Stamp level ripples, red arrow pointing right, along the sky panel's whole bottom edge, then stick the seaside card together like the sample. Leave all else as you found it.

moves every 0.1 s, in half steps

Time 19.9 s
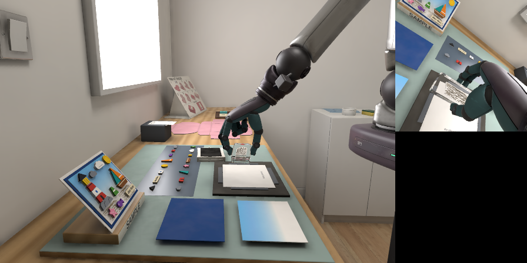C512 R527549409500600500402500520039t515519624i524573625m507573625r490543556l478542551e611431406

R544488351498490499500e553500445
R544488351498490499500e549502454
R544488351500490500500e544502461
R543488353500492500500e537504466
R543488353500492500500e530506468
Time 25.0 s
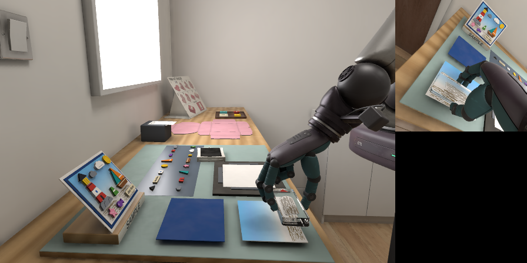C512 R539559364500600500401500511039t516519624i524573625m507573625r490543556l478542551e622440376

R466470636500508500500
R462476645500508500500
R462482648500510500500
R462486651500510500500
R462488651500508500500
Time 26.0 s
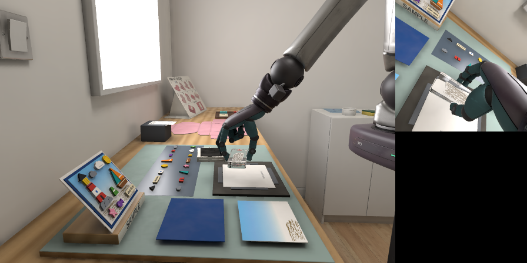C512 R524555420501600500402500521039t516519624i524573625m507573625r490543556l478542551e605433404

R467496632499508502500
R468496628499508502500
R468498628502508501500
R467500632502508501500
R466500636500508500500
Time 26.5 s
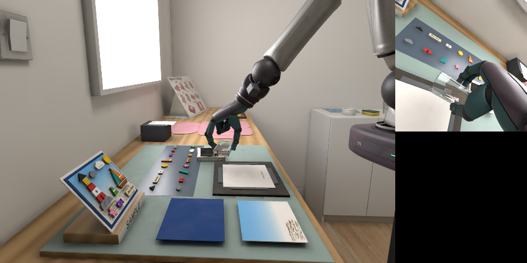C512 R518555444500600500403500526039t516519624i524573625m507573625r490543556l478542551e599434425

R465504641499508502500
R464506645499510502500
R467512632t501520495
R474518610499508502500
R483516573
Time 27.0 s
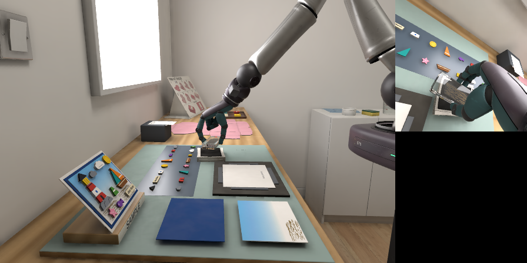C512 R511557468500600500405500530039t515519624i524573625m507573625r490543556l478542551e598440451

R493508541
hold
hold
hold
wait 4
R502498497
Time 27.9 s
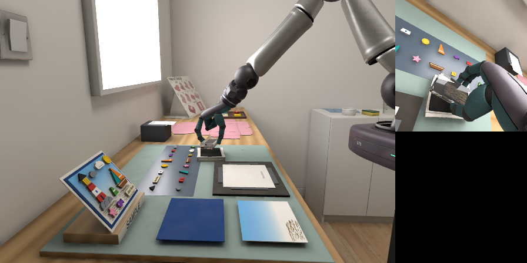C512 R510558472500600500405500531039t515519624i524573625m507573625r490543556l478542551e597442455

hold
hold
hold
hold
R503512500
R503526500
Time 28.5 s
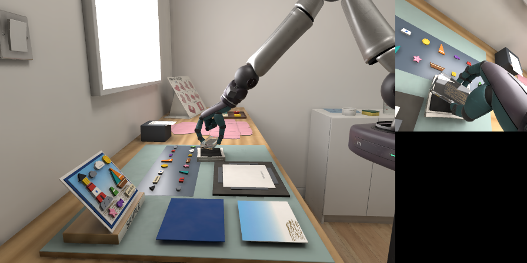C512 R510558472500600500405500531039t515519624i524573625m507573625r490543556l478542551e597442455

R502532497
R501528498
R501520498
R503514500
R503500500
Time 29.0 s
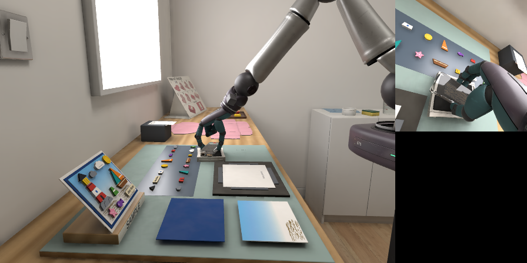C512 R510564471500600499405500531039t515519624i524573625m507573625r490543556l478542551e591443451

R503488500
R503496500
R500502500
R500500500
R500492500
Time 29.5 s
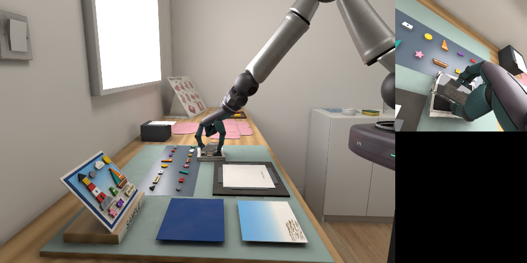C512 R510564471500600500405500531039t515519624i524573625m507573625r490543556l478542551e591443451

R503496500
R503504500
R503502500
R503492500
R503476500
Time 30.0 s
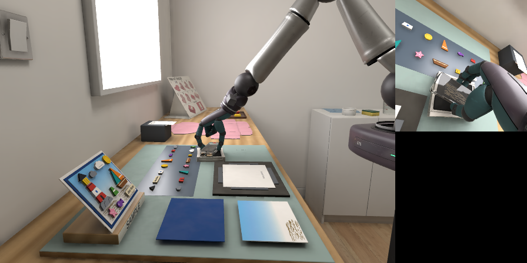C512 R510564471500600500405500531039t515519624i524573625m507573625r490543556l478542551e592443451

R504464495
R509460479500498500500
R519462454501496498500
R528470420500494500500
R538474390500492500500
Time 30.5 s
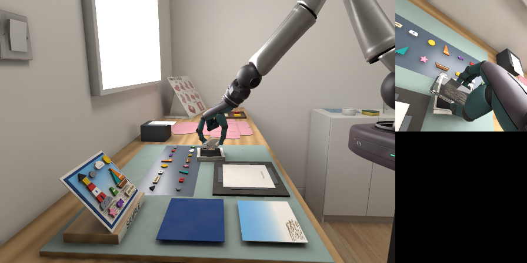C512 R512557466500600500405500530039t515519624i524573625m507573625r490543556l478542551e597440450

R545480372500492500500
R548484365500492500500
R550488366500492500500
R546492371500492500500
R546494374500492500500
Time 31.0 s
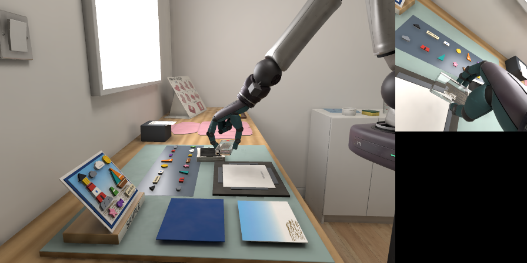C512 R521555441500600500403500525039t515519624i524573625m507573625r490543556l478542551e600433425

R545496372500490500500
R545496372500490500500
R546498371500490500500
R546500371500490500500
R547502366500490500500
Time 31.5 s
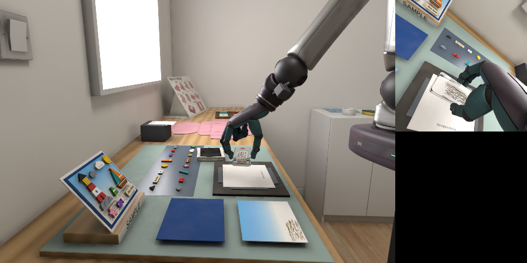C512 R529554417500600500402500519039t515519624i524573625m507573625r490543556l478542551e608432403

R549504363500490500500
R550504359499490502500
R550508359499490502500
R551512362500490500500
R547518369498490499500
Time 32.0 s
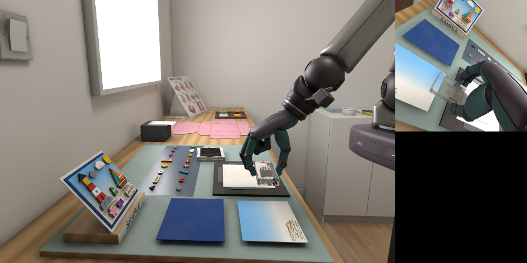C512 R538556390500600500401500513039t515519624i524573625m507573625r490543556l478542551e620435385

R541526390498492499500
R532528418t502520496m499490497
R520522452
hold
hold
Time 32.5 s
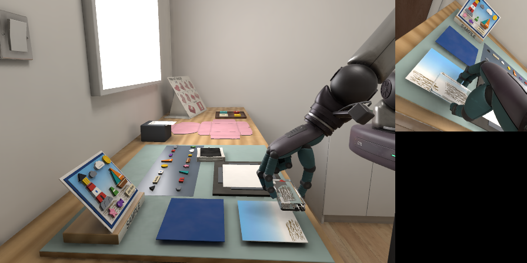C512 R543561374500600500400500510039t515519624i524573625m507573625r490543556l478542551e626440375

hold
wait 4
R499498504
hold
R499498504
hold
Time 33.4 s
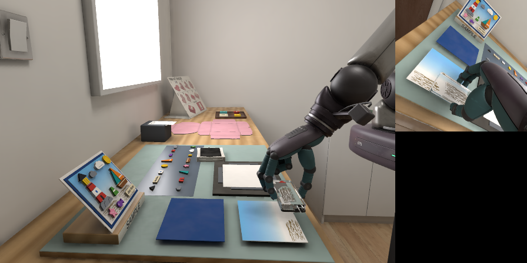C512 R543561374500600500400500509039t515519624i524573625m506573625r490543556l478542551e626440375

hold
R500508503500498500500
R502518504
R502522504
R501522506
R502518504
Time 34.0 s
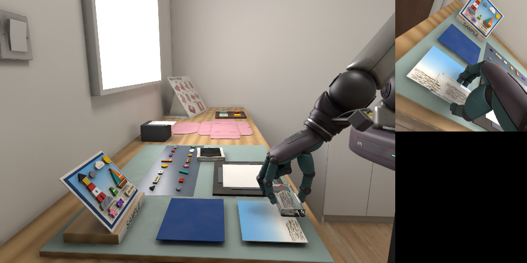C512 R543563375500600500400500509039t515519624i524573625m506573625r490543556l478542551e624442372

R500516503
R502512501
R502508501
R502506501
R500506503
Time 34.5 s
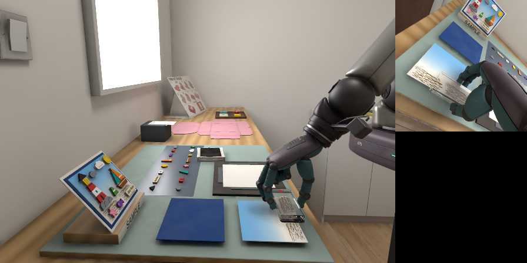C512 R543566375500600500400500509039t515519624i524573625m506573625r490543556l478542551e623444370

R500506503
R500506503
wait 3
R500502503
R500498503
R502494504
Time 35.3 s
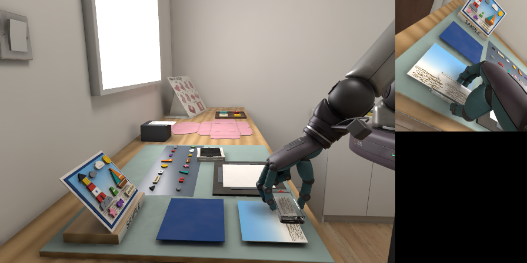C512 R543567375500600500400500509039t515519624i524573625m506573625r490543556l478542551e623444369

R502490504
R502480504
R501470506
R500460523499508502500
R500456548499516502500
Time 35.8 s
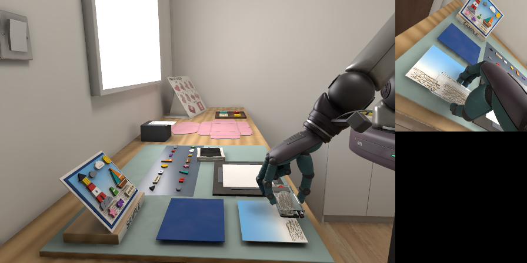C512 R543563375500600500400500509039t515519624i524573625m506573625r490543556l478542551e624441373

R500460584500530500500t501521495
R499466614500542500500
R499476634500550500500
R498482644500552500500
R499488647500554500500
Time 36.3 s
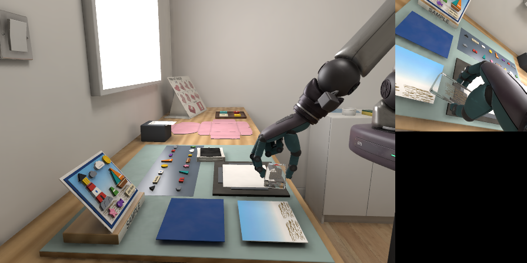C512 R543557393500600500405500531039t515519624i524573625m506573625r490543556l478542551e625437379

R497490648500554500500
R497494648500554500500
R497496648500554500500
R497498648503554500500
R497498648503554500500
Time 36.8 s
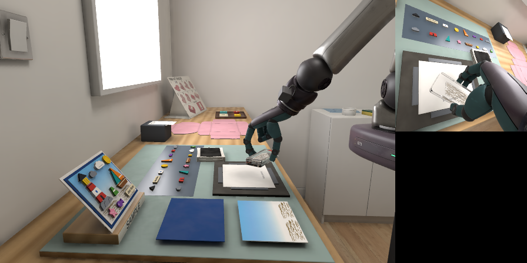C512 R542556421500600499422500562039t515519624i524573625m506573625r490543556l478542551e616437382

R497500648500554500500
R497502648500554500500e416512536
R497504648500554500500e412514540
R499506647500554500500e408520545
R499508647500554500500e406524548
